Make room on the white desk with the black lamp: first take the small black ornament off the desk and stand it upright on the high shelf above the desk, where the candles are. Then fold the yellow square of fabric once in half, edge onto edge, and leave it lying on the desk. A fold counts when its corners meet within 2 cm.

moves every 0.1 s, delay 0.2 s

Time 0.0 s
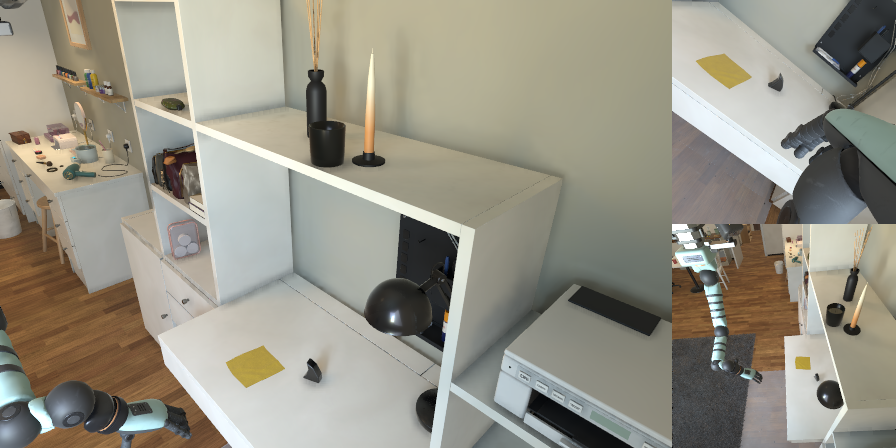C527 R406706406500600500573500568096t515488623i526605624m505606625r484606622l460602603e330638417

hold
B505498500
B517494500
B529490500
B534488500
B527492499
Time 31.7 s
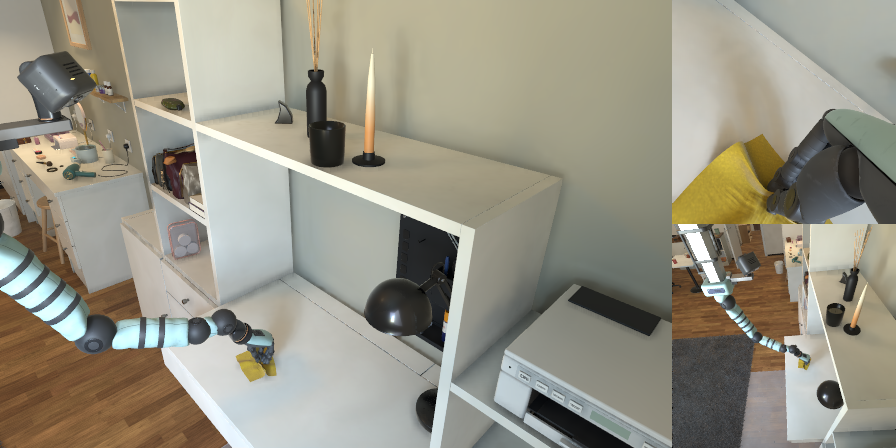C527 R444759525500600500580500560000t514536626i521549625m505548625r489547622l472548610e352689473

R517494516501500499500
R514488512502500497500
R508482506504500495500
R504477503505500493500
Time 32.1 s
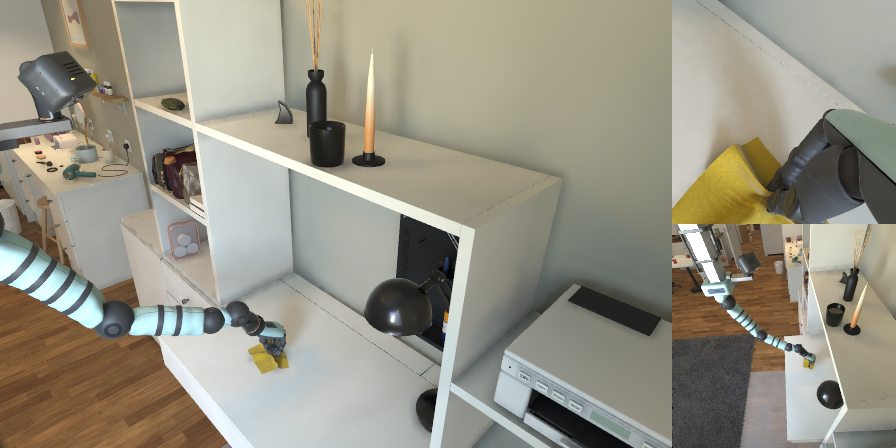C527 R452756532501600502580498560000t514536626i521549625m505548625r489547622l472548610e360683478

R502478501506501492500
R502481502506500493500
R502489501503500496500
R501497500501500498500
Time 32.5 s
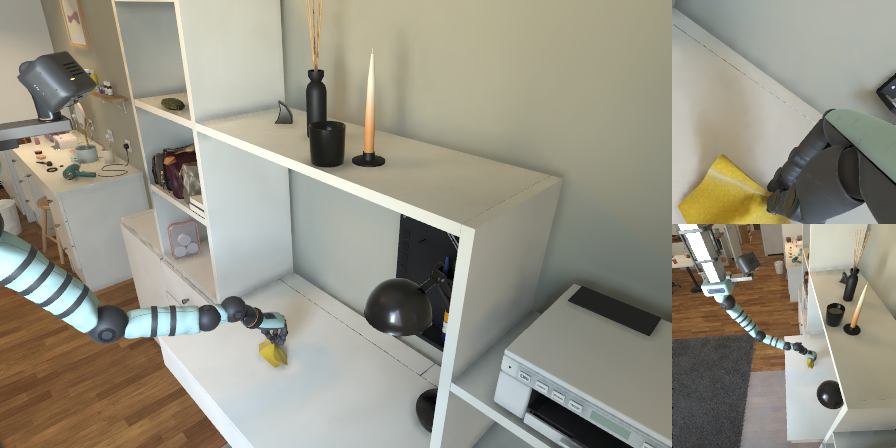C527 R453746534512599510579484560000t514536626i521549625m505548625r489547622l472548610e355687475

hold
hold
hold
hold
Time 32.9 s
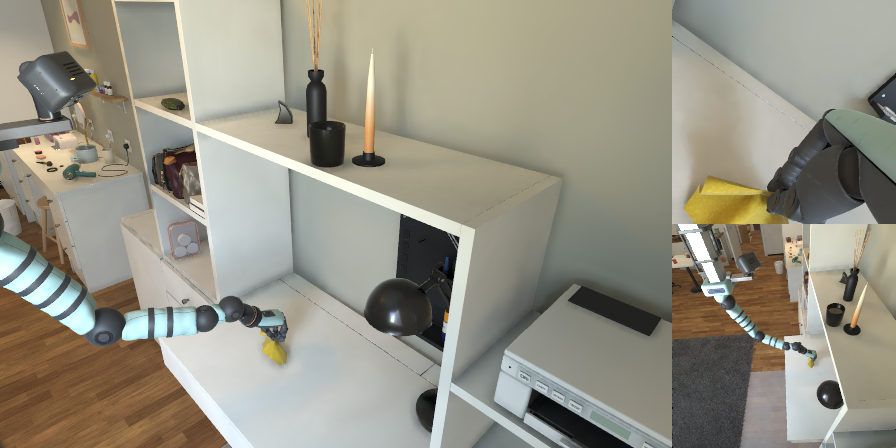C527 R454745534514598511578482559000t514536626i521549625m505548625r489547622l472548610e354687475

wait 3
R491503493
R482507487
R476512483
R478512483
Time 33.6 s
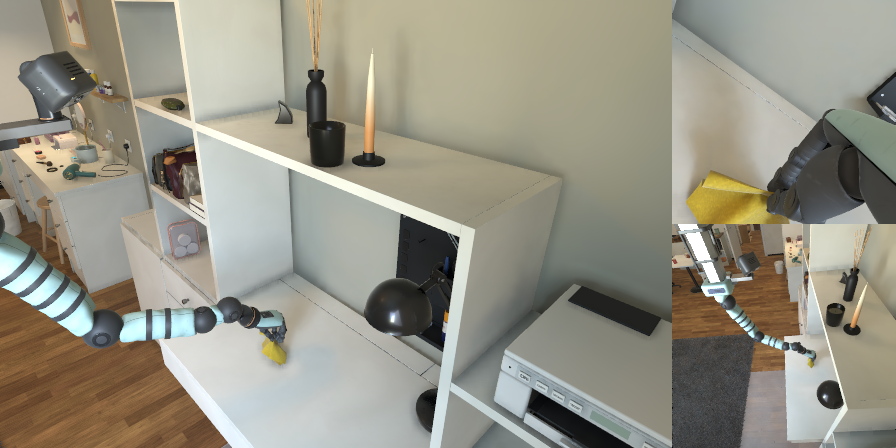C527 R450747531514598511578483559000t514536626i521549625m505548625r489547622l472548610e350690472

R478512483
R478514483
R478514483
R478512483
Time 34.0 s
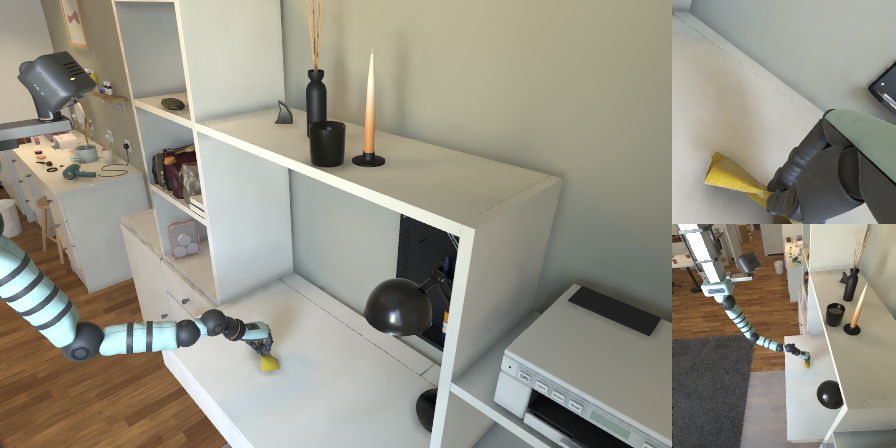C527 R440752524514598511578482559000t514536626i521549625m505548625r489547622l472548610e339695467

R477511483
R476509483
R476506482
R476503481
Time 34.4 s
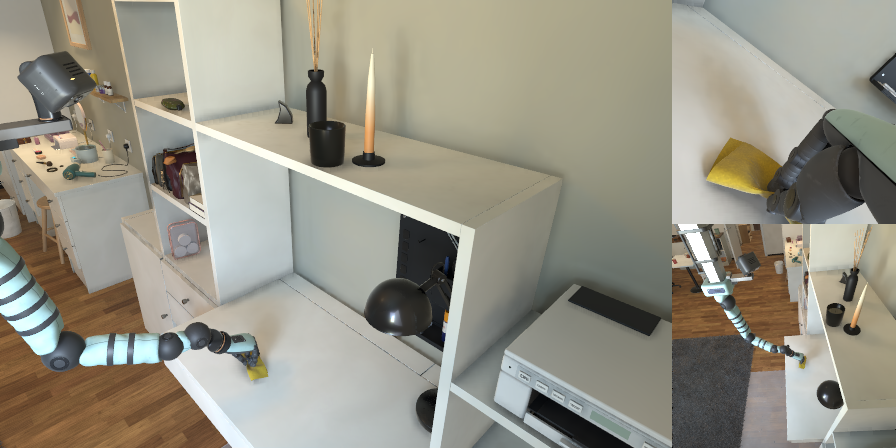C527 R430757516514598511578482559000t514536626i521549625m505548625r489547622l472548610e328698462

R475501481
R476501481
R478501483
R481500486
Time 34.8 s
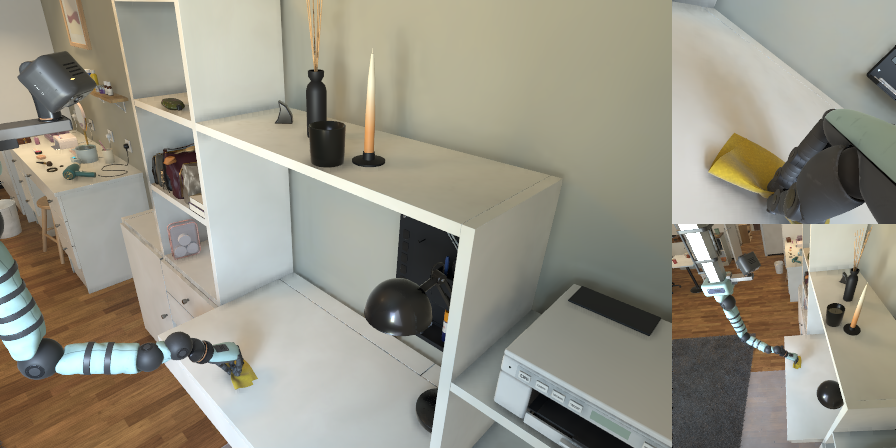C527 R417758507514598511578482559000t514536626i521549625m505548625r489547622l472548610e316700458

R489500492
hold
R501500500
R500500500
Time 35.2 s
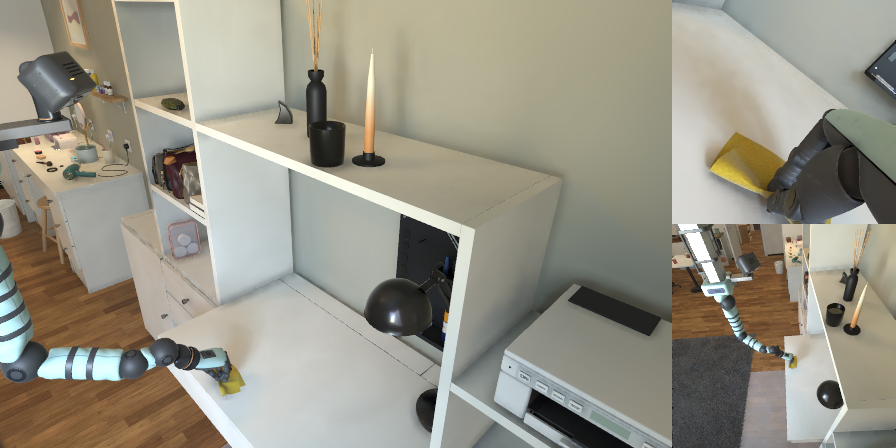C527 R413758504514598511578482559000t514536626i521549625m505548625r489547622l472548610e310700457

hold
hold
R502492502498498499500
R503485504496495497500
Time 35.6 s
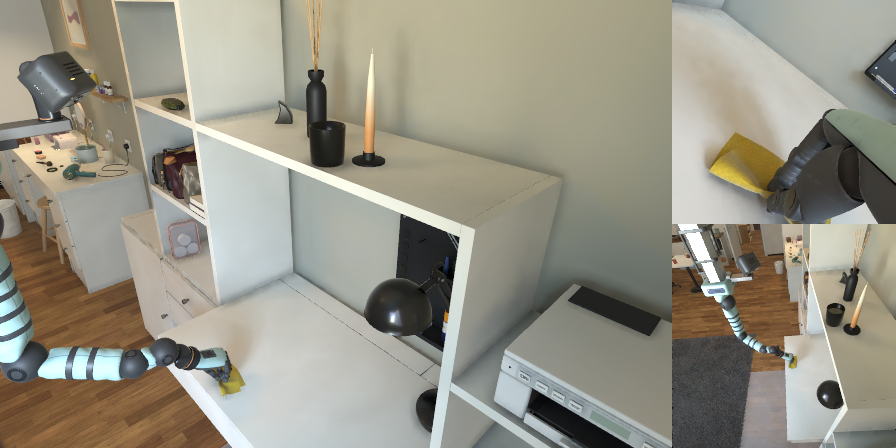C527 R413758504514598511578482559000t514536626i521549625m505548625r489547622l472548610e310700457

R506482506495494495500
R507483508495494495500
R508484511495495496500
R510485512495495495500
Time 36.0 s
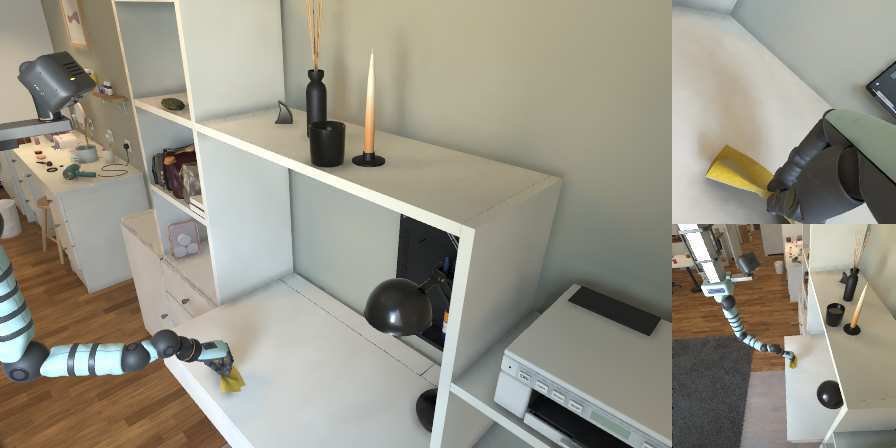C527 R416751506519598505572482567000t514536626i521549625m505548625r489547622l472548610e312700457

R510488512495494495500
R509491510496495496500
R506495506498497497500
hold
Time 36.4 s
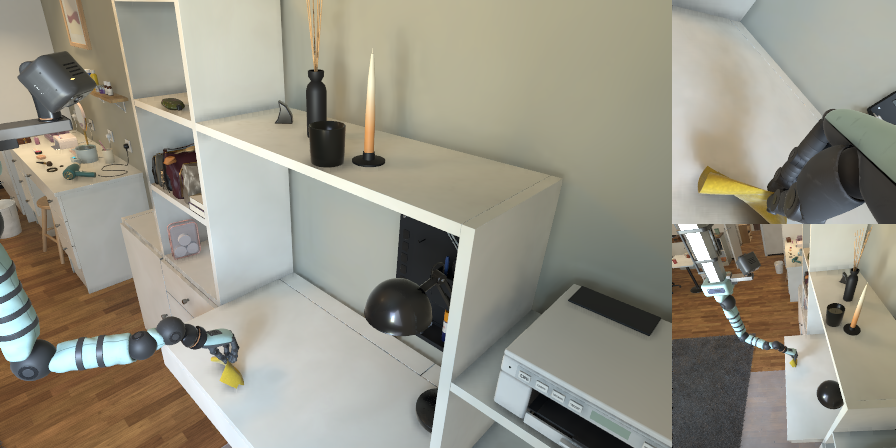C527 R420745511526597500565483574000t514537626i521549625m505548625r489547622l472548610e316700459

hold
hold
hold
hold
R495502498500493500500
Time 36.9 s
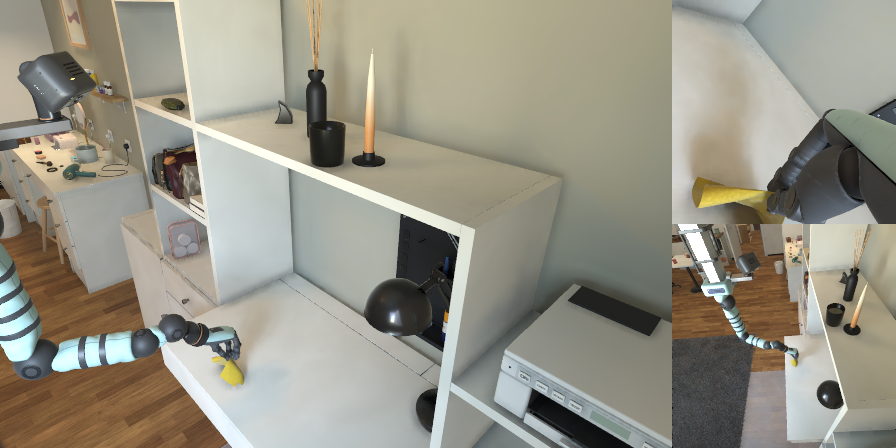C527 R421745511527596500564482574000t514537626i521549625m505548625r489547622l472548610e316700459

R489504496500486501500
R486506493501486502500
R485508493502489503500
R485511493503492504500
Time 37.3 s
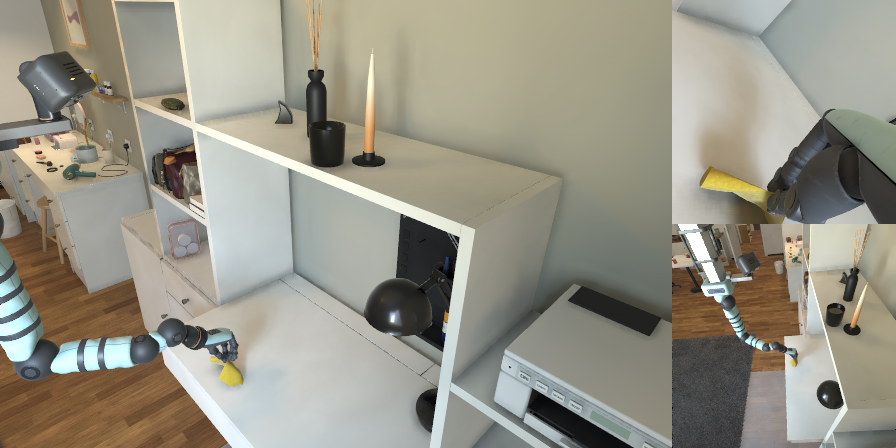C527 R417747510526597504553482583000t514537626i521549625m505548625r489547622l472548610e317700458

R487513493503495505500
R490515494503499506500
R491516495503501507500
R492516495504503508500
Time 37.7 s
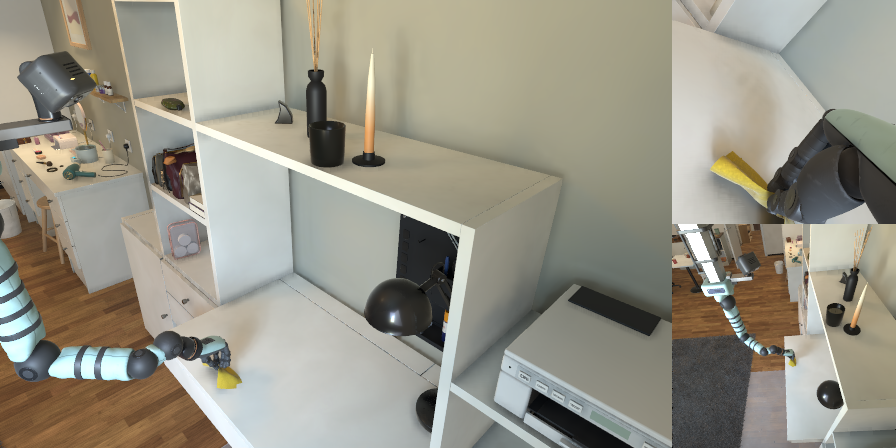C527 R411752507518598510547482586000t514537626i521549625m505548625r489547622l472548610e318700457

R495514496505505507500
R497508498503504504500
hold
R500500500500500501500
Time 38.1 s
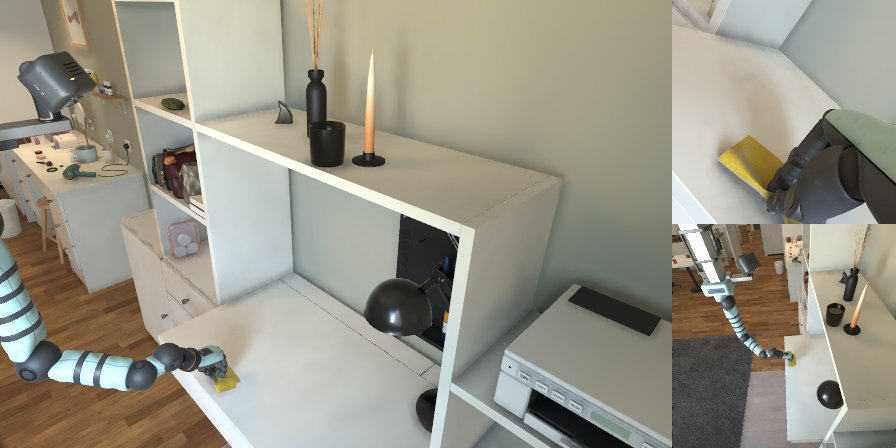C527 R408758506510598515554482583000t514537626i521549625m505548625r489547622l472548610e318699457

hold
hold
hold
R502491502497498496500
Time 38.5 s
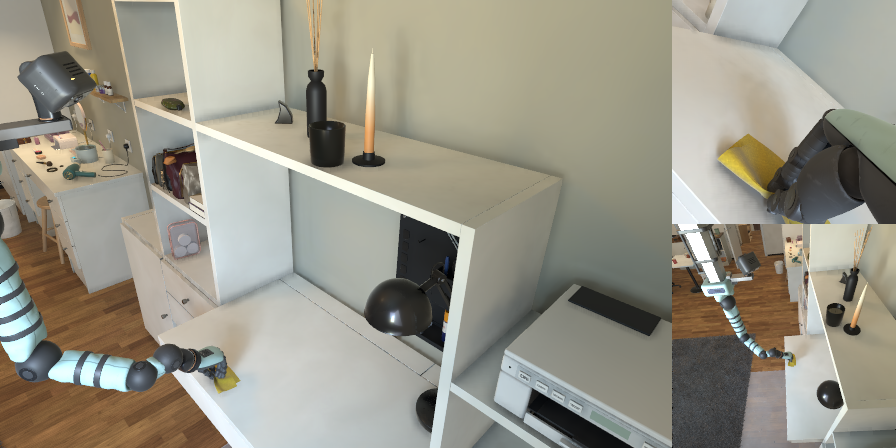C527 R408758506509598515554482583000t514537626i521549625m505548625r489547622l472548610e319699457

R504481505495497492500
R507479509495497490500
R509481510495497490500
R512482512495497491500
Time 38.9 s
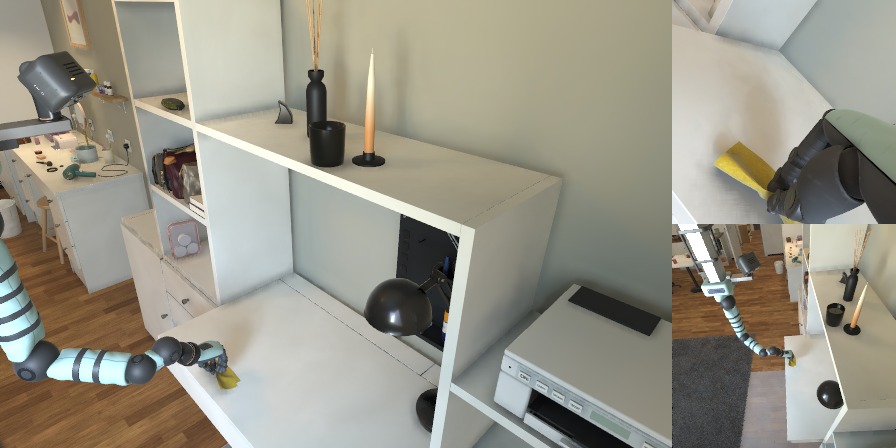C527 R410752507518598510549482585000t514537626i521549625m505548625r489547622l472548610e317700457

R514485513496497492500
R515488513497497494500
R512491511498497495500
R501498505499494497500
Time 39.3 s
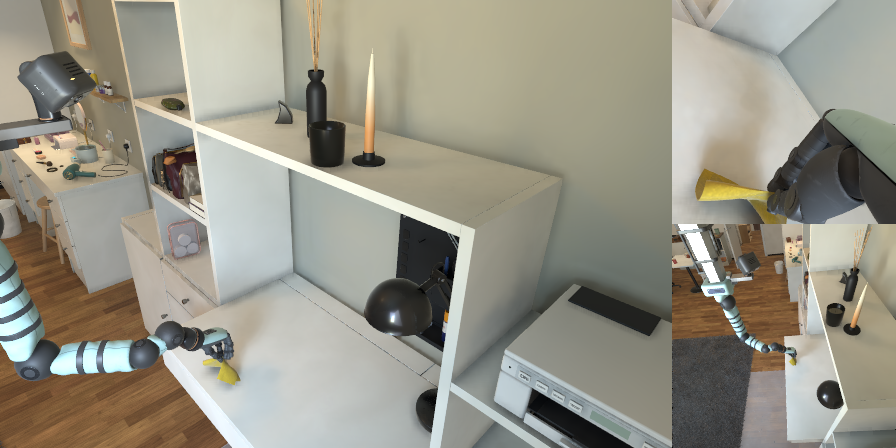C527 R416745513529595505543482589000t514537625i521549625m505548625r489547622l472548610e319699458

R488506497500491500500
R484510493501490502500
R485511494501491503500
R487512495502493505500
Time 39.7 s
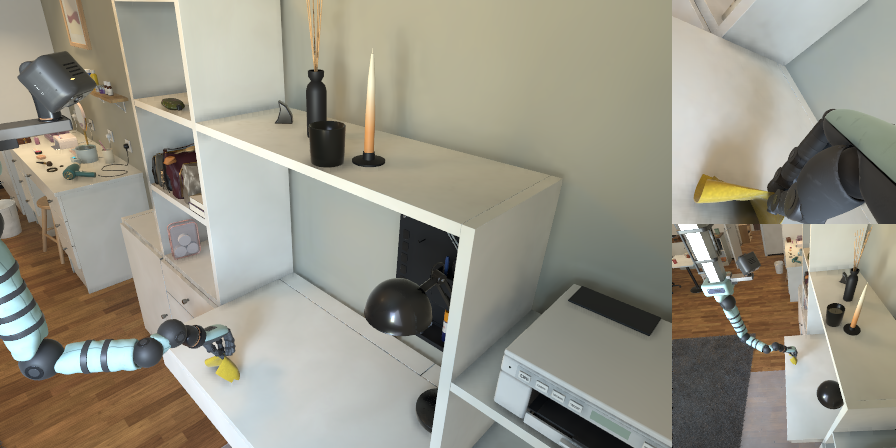C527 R413746513530595508532482593000t514537625i521548625m505548625r489547622l472548610e320699458

R487514496502496507500
R489515496502500509500
R490517497503502511500
R493516497504506512500
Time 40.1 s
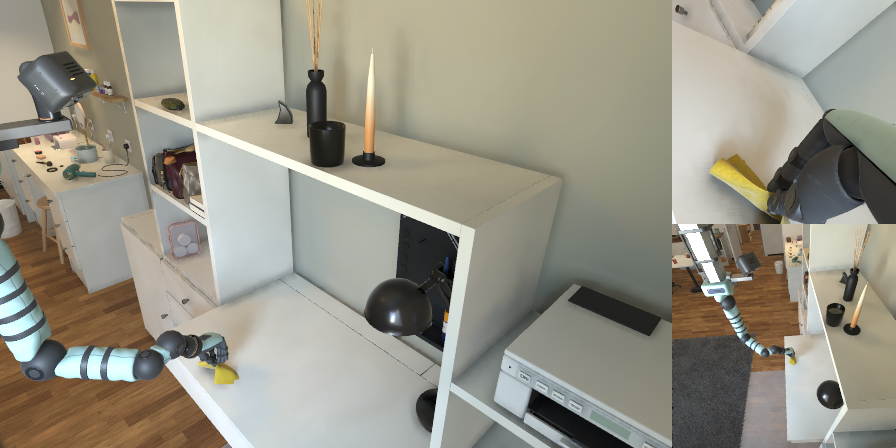C527 R407752511520597512528482594000t514537625i521548625m505548625r489547622l472548610e322699457

R494513497504508511500
R496507498502505507500
R499502499
hold
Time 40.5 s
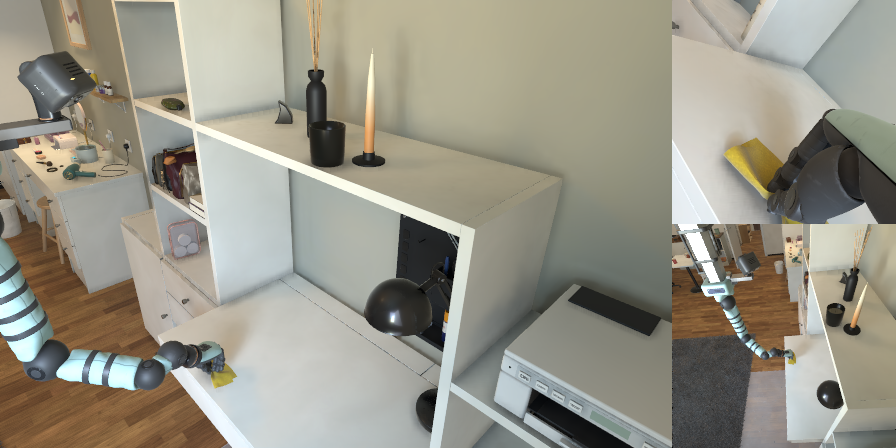C527 R404758510507598516538483591000t514537626i521548625m505548625r489547622l472548610e324699457

hold
Rt502514496m500497499l500501500
Rt502508497i500501500m500503500r499506500l499505500
Rt501495499i501514502m500515501r499514501l497515502
Rt501486499i502523501m500520500r498522500l496521501
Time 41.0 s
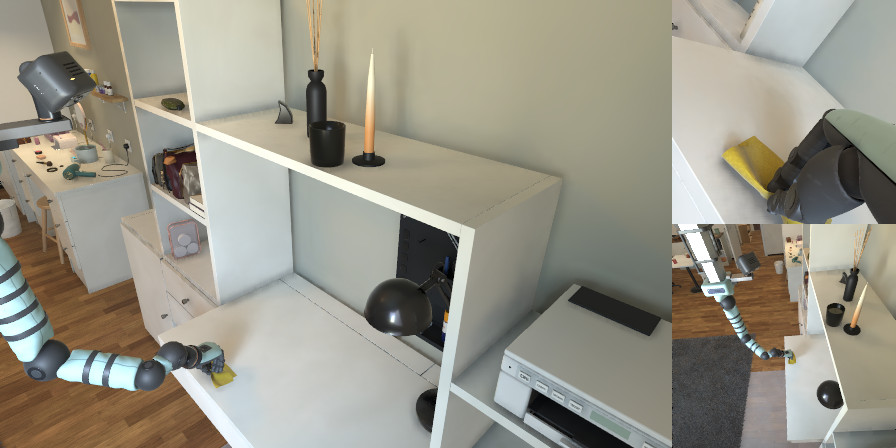C527 R404758510506598516538483591000t514536626i521548625m505548626r489547622l472548609e324699457

Rt501483499i502522500r498517500l496520499
Rt500488500i501515499m500512499r499508499l497513499
Ri501505499r499506499l499506499
hold
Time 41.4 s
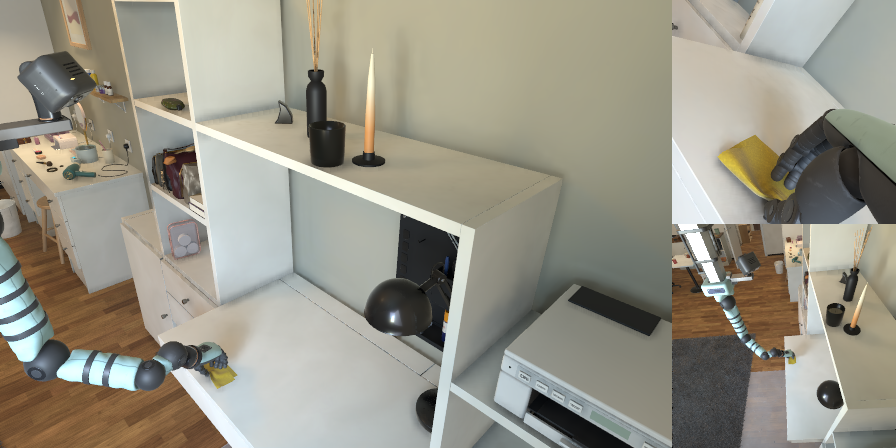C527 R404758510506598516538483591030t515524624i522570626m505567626r487568622l467570610e324699457

hold
hold
hold
R500500499
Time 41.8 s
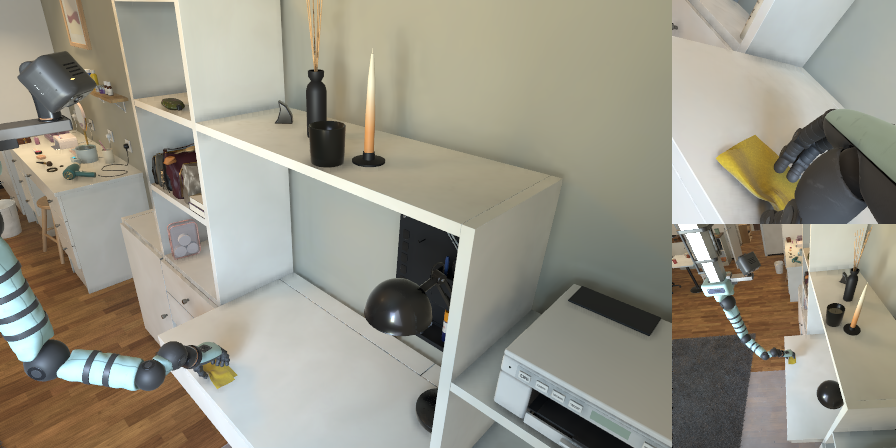C527 R404758510506598516538483591036t515521625i523572625m505572625r487573621l466573610e324699457

R499499498
R499499497
R499499498
R499499498
R498497497
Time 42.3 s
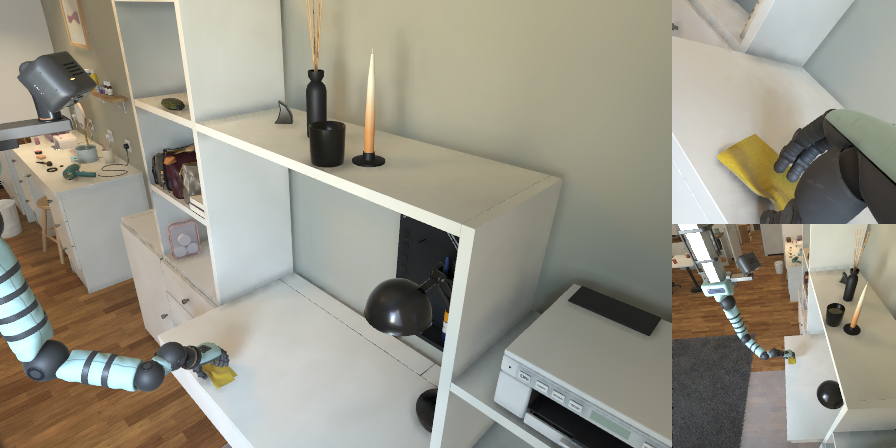C527 R404758509506598516538483591036t515521625i523572625m505572625r487573621l466573610e324699457

R498490496499503500500
R501483494498505501500
R510482490497506502500
R524484486497508502500
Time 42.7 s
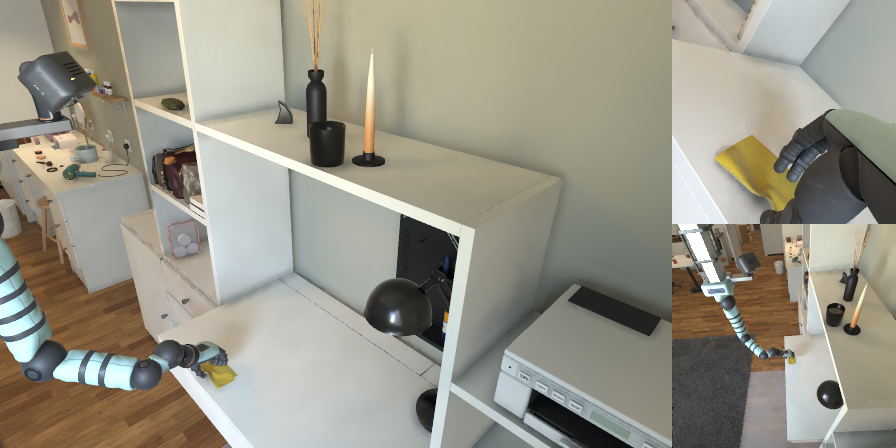C527 R403753507506599514542484589036t515521625i523572625m505572625r487573621l466573610e322699457

R531488485497509502500
R532492485496508502500
R529494486497507502500
R523495489498505501500
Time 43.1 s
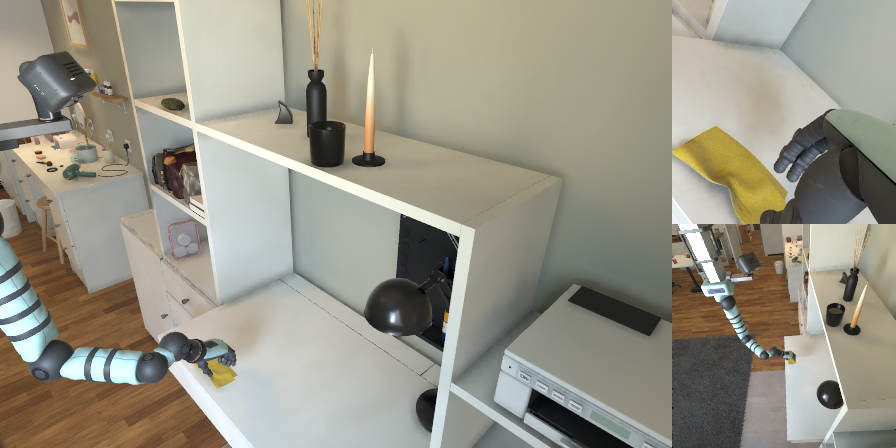C527 R415748501505600509553490584036t515521625i523572625m505572625r487573621l466573610e330698456

R511497494498503501500
R503499499
hold
hold
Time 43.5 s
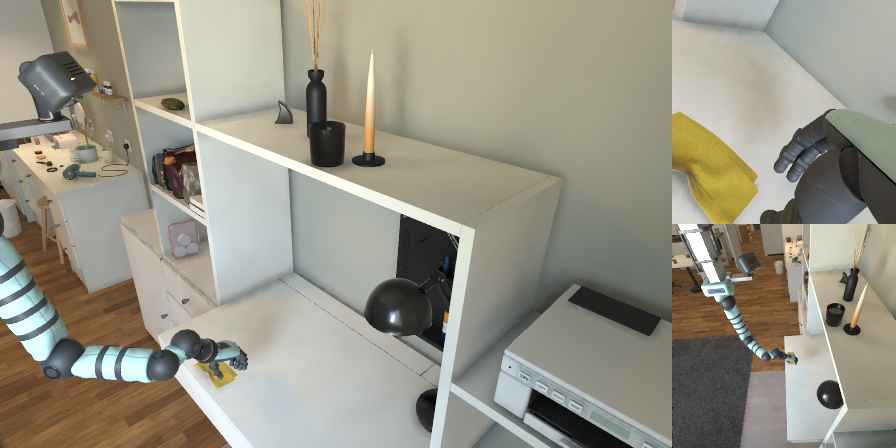C527 R421747498503600506558493582036t515521625i523572625m505572625r487573621l466573610e335696456

R501508507498497498500t500503500i500499500m500499500r500499500l500499500
R503516514497494496500t500506500i500495500m500495500r500496500l501495500
R503519517496493496500t500510500i499492500m500492500r501492500l502492500
R503518514496493496500t500505500i499490500m500490500r501490500l502490500
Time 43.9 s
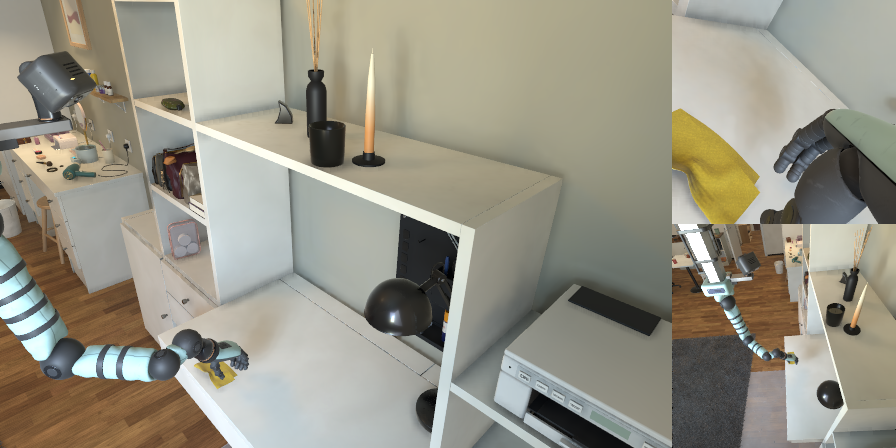C527 R422750501506600504554494584032t515524625i523571625m505571625r487572621l467572610e335697457

R502516510t500505500i500495500m500495500r500496500l501495500
R501514504499498499500t500504500i500496500m500495500r500496500l501496500
R500511501t501507498i500498499m500500499r500497500
R500509500t500501500i500499500m500499500r500499500
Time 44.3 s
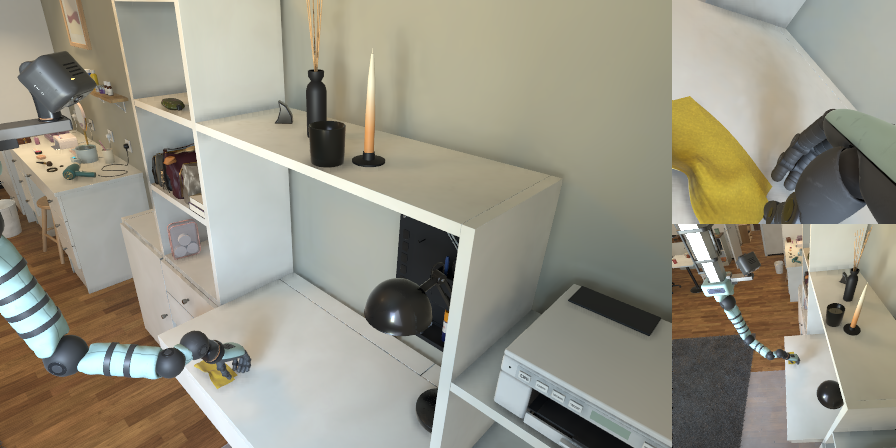C527 R423758505509600500547495588017t515531625i522562625m505562625r488564621l468564610e336696459

Rt500503499i500499500r500498500
R500502500t501510497i500495499m500497500r500495500l501495500
Rt502519493i499490496m500494498
Rt502519493i499490496
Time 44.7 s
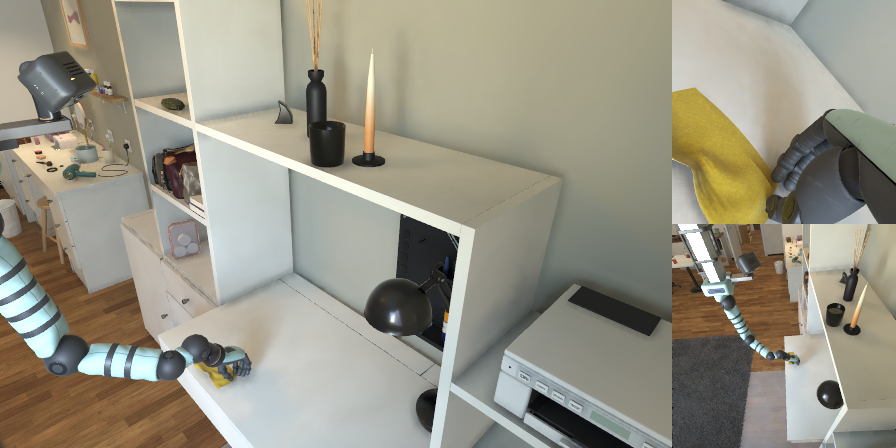C527 R423760505509600500547495588010t515536623i522560625m505561625r488560621l469561610e336696459

Rt501509497i500495499r500498500
Rt501501500i500497500r500498500l500499500
Rt500497501i500499500m500500501l500499500
Rt500496502i500499500r500498500l500498500
Rt500495502i500501500m500501501
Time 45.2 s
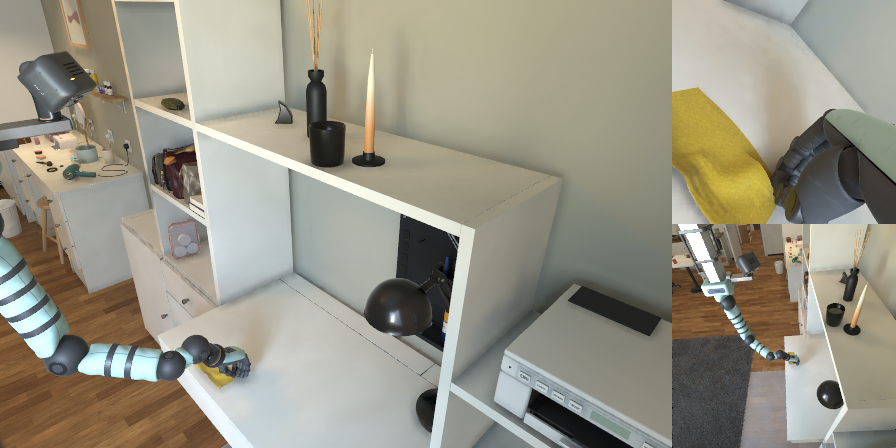C527 R423760505509600500547495588000t515547620i521555624m505556623r488556621l470557610e336696459

Rt500495503i500501501m500501501
Rt500495502i500502501r500499500l500499500
hold
R500500500t500496501r500498500l500498500
R500493499
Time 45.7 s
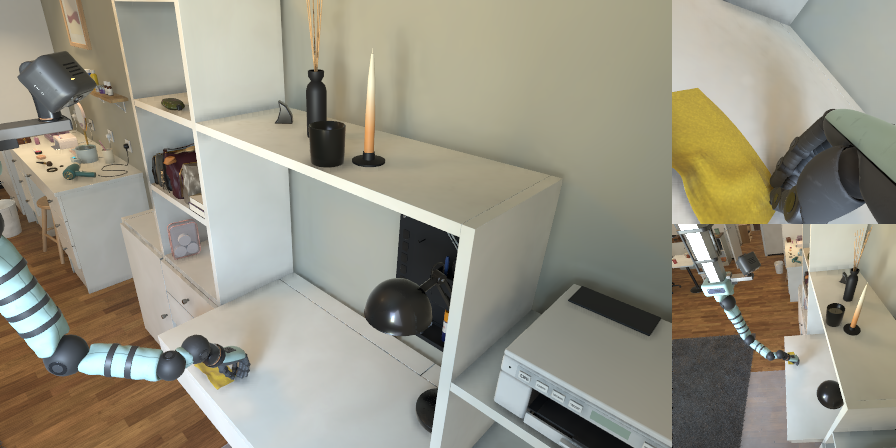C527 R423760505509600500547495588000t515541623i521556624m505557625r489554621l470555610e336696459

R500483499500501500500t500497501r500499500
R500479493500507502500t500494501i500504501m500503500r499508500l499505500
R500481486501515505500t500495501r499508500l499504499
R500484483501517506500l499504500
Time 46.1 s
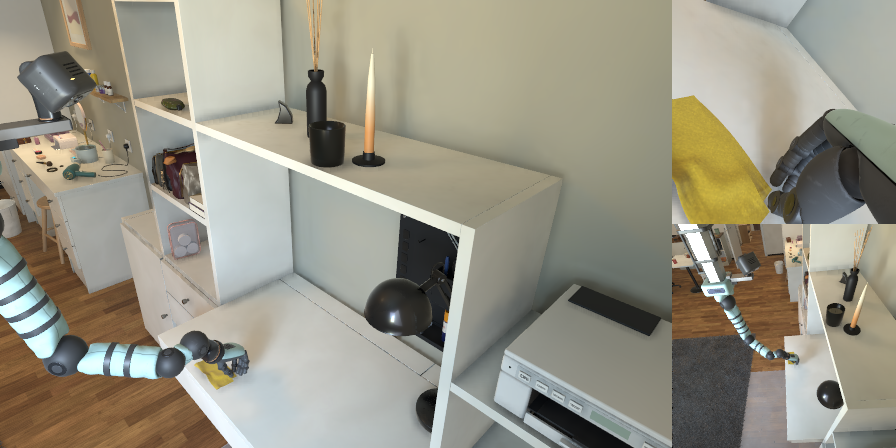C527 R423754504508600500551496586006t515537624i521558625m505558625r489554621l470554610e335697458

R500487483501516506500i500501500l499505500
R500492489501511504500r500501500
R500497496
hold
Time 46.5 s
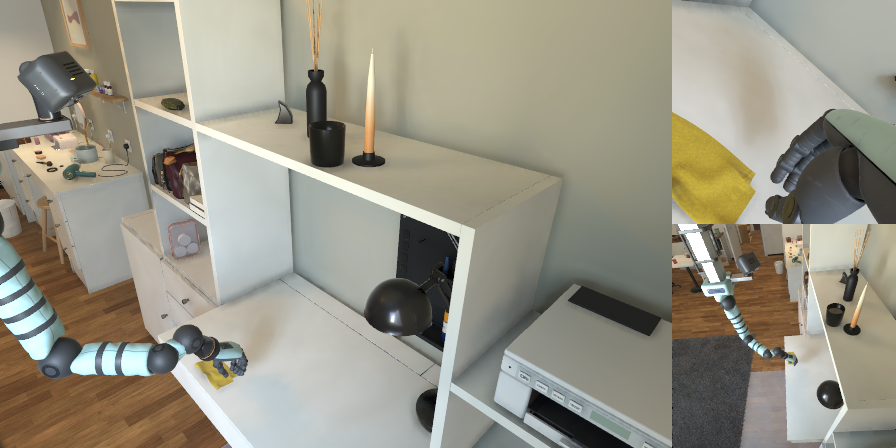C527 R423748497500600501569499572012t515533624i522560625m505560625r488560621l469561609e332697457

hold
Rt500497500i500504500m500503500
Rt498485500i501505500m500506500
Rt496476501i501509501m500507500
Rt495472500i501511501m500507500
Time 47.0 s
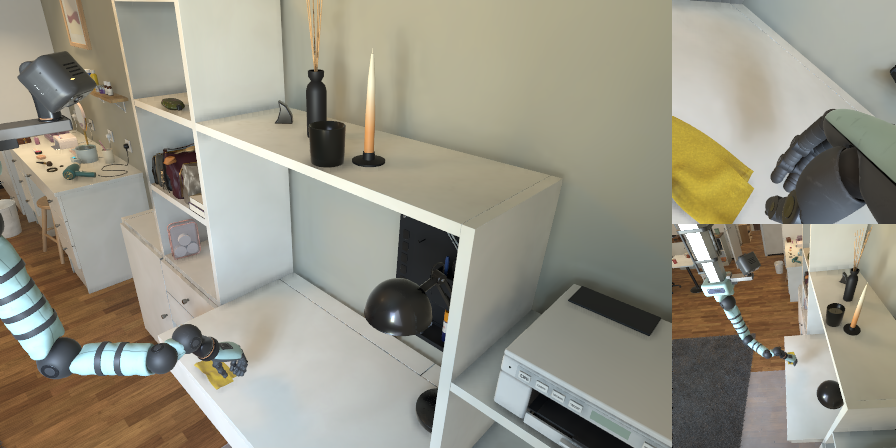C527 R423748497500600501570499572019t514529625i522563625m505563625r488561621l469562609e332697457

Rt496479500i501511501m500506500
Rt497484499i501510501
Rt498488498i501510500
Rt498488497i501510499
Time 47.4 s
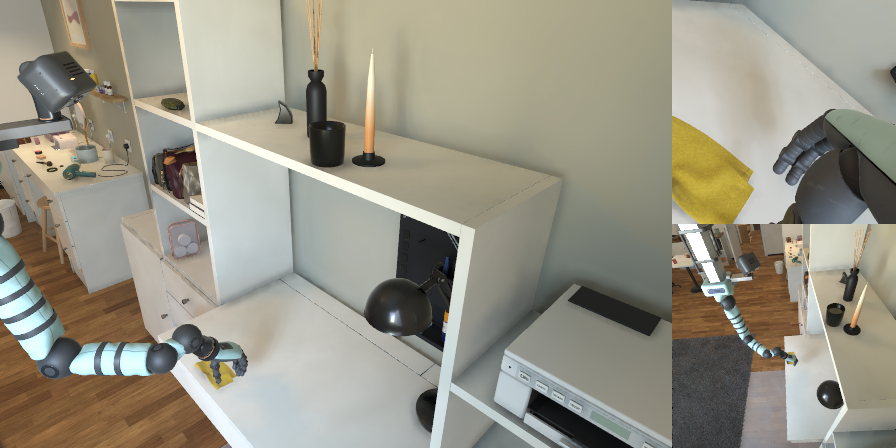C527 R423748497500600501569499572055t510503625i523575627m505570625r488561621l469562609e332697457

Rt499487496i501509499
Rt499490497i501509499
Ri501507499
hold
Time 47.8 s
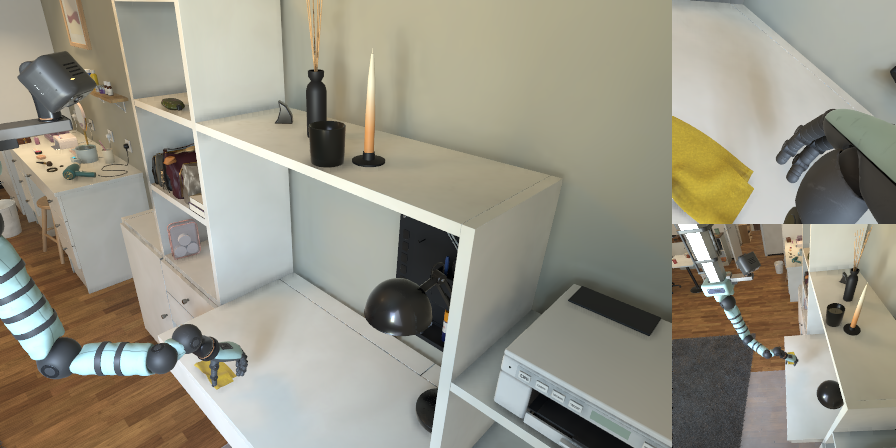C527 R423748497500600501569499572076t508487622i524586626m505571625r488561621l469562609e332697457

Ri500504500
Ri500500501
Ri500500501
Ri500501500
Ri500503500
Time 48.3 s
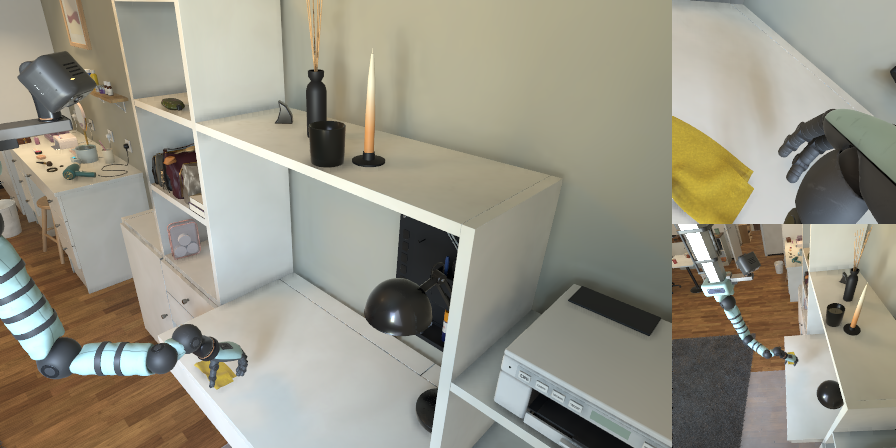C527 R423748497500600501569499572084t507484621i525594626m505571625r488561621l469562609e332697457

hold
Ri500502500
Ri500502500
Ri500503500
hold
Ri500503500
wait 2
R492507501501504502500
R484515501503508503500
R480519502504509503500
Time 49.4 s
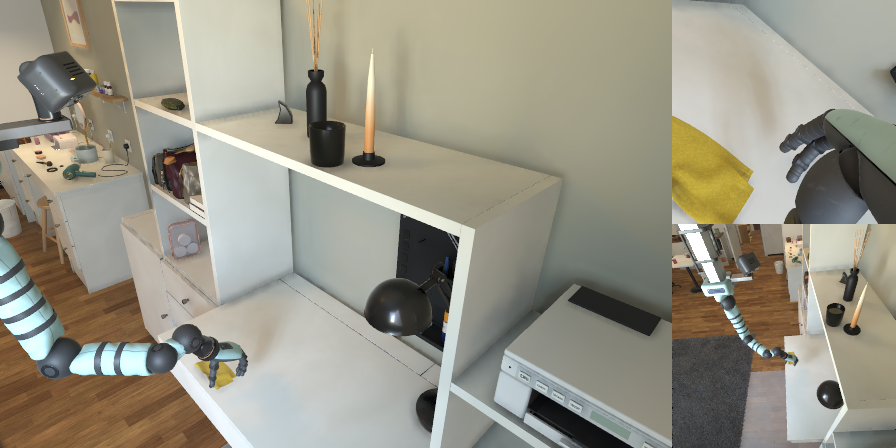C527 R423748497500600501570499571087t507484621i525600626m505571625r488561621l469562609e331698457

R484517501503508503500
R491514501502505502500
R496512500
R499509500
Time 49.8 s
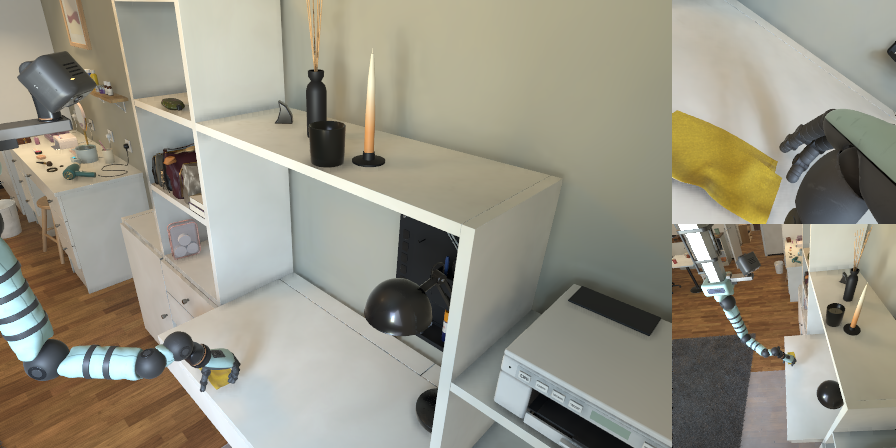C527 R415756498495600506578500562087t507484621i525600626m505571625r488561621l469562609e322699458

R500507500
R500504501
hold
R499501500
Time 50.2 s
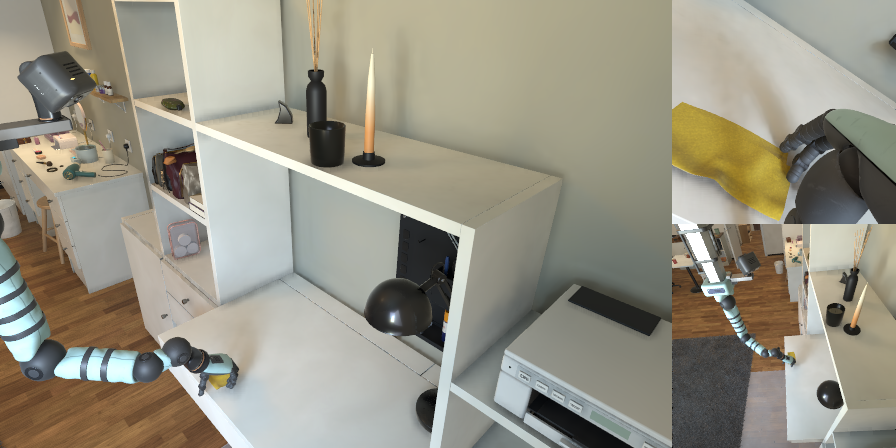C527 R415760498495600507579500562087t507484621i525600626m505571625r488561621l469562609e321699458

hold
Rm500508501
Rm500509501
Rm500509501
Rm500510501
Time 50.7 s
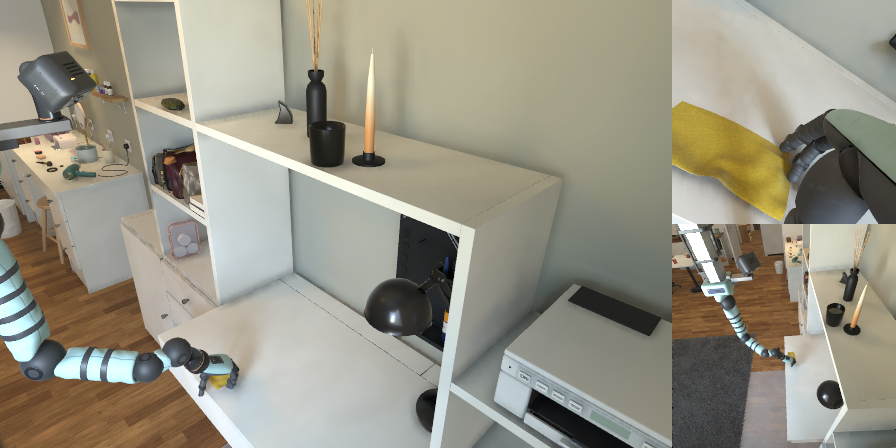C527 R414760498495600507579500562089t507484621i525600626m505575625r488561621l469562609e321699458

Rm500509501
hold
Rm500510501
Rm500512501
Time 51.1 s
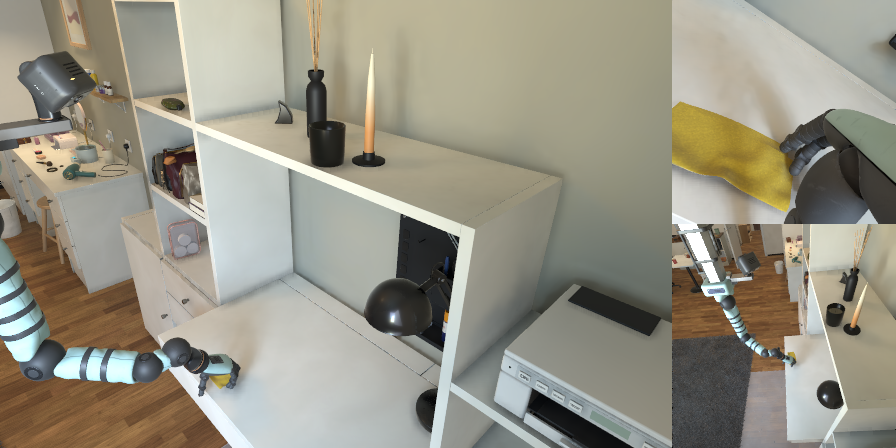C527 R414759498496600507579499562093t507484621i525600626m505582625r488561621l469562609e321699458

Rm500512501
hold
Rm500503501
Rm500496501
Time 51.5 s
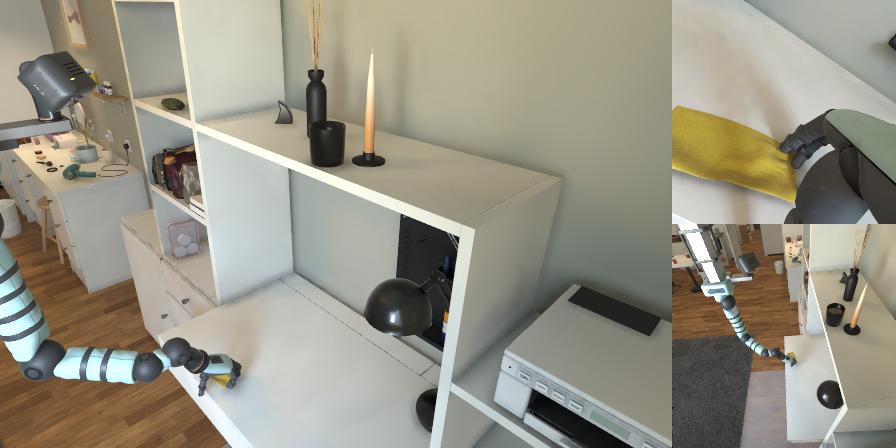C527 R414759498496600507579499562096t507484621i525600626m505592625r488561621l469562609e321699458

hold
hold
hold
R499493499m500497500
R501483499
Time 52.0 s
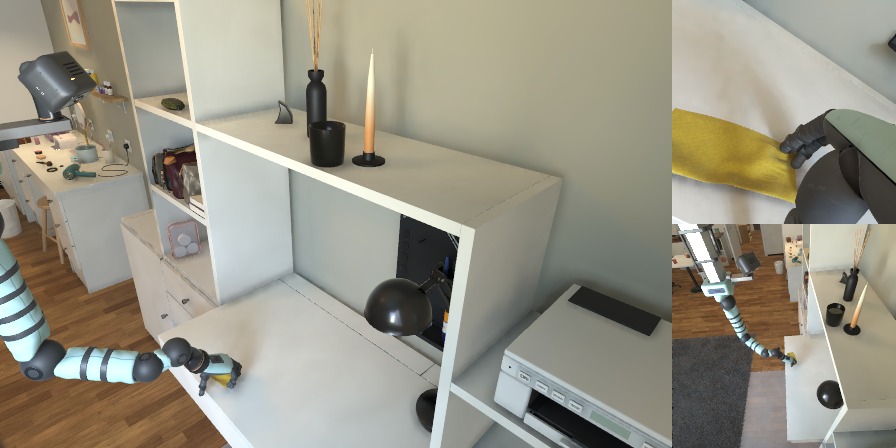C527 R415759498496600507579499562096t507484621i525600626m505590626r488561621l469562609e321699458

R510478501498496499500
R519478503497492497500
R523481503496491497500
R520486502496492498500
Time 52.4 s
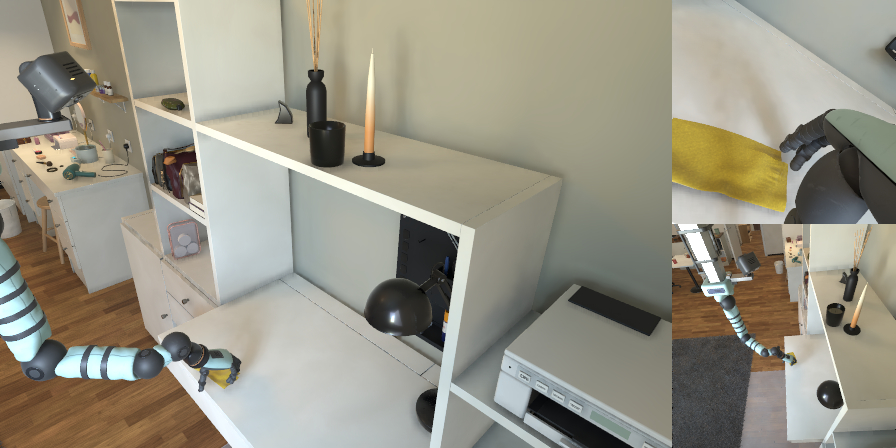C527 R417752498497600505576499565095t507484621i525600626m505588626r488561621l469562609e327698458

R512493501498495499500
R504498500
hold
hold
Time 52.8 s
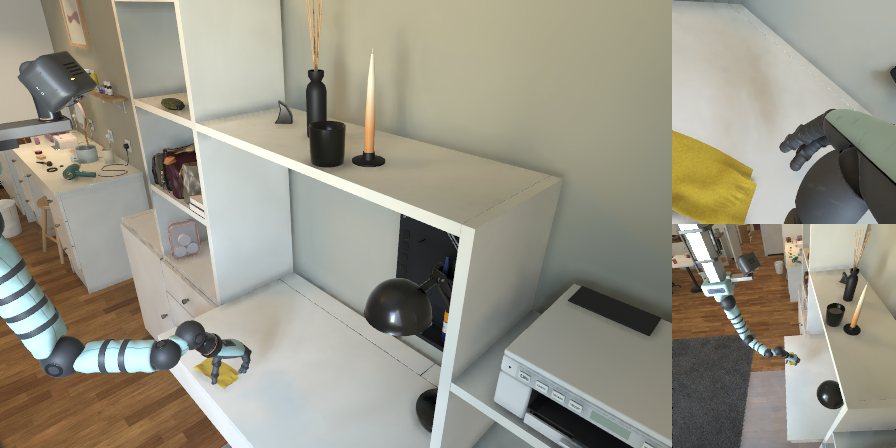C527 R424747499500600500569500572095t507484621i525600626m505588626r488561621l469562609e335697458

R495493500500501499500t508510504i500499500m500512500r498520503l496520501
R489486501500502500500t508507503i500502499m500515499r497536501l493533497
R486484501500502500500t506503501i501505498m500517499r497537501l493532496
R487483501500503500500t502498500r498522499l496519495
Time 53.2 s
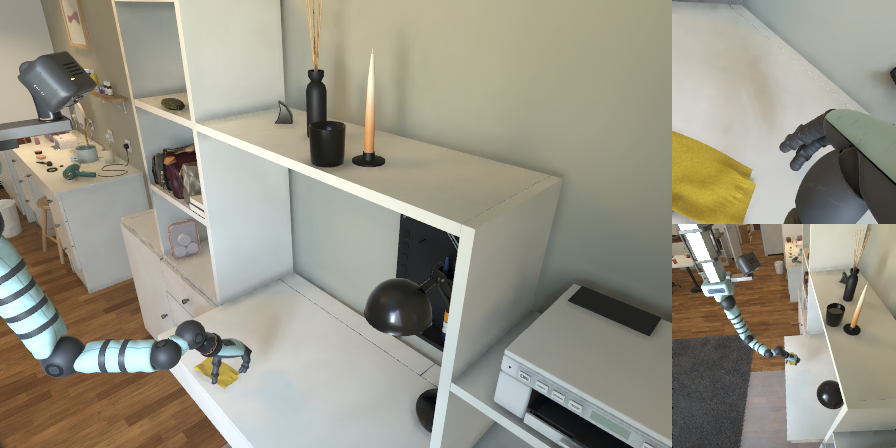C527 R423745499500600500570500571094t511488622i525600626m505593626r487570624l467572611e332697458

R486483500r499514498l498509497
R487483501500502500500l499506497
R489484501500502500500
R488487501500502501500
